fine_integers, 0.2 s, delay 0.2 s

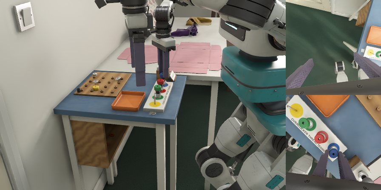R 331 -251 73, 0 0 -100, 31 -95 0, 28. L 480 166 258, 0 0 -100, 0 -100 0, 128. Base. Camera 544 917 561, -9 -89 -45, -99 12 -4
33127,-25079,7309,-31010,-4934,-13,2824,48030,16597,25804,31410,1,4,12800,0,0,0

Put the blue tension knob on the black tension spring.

33226,-24911,7005,-30880,5799,-28,2035,48066,16578,25772,31413,0,-8,12800,4,-2,-1
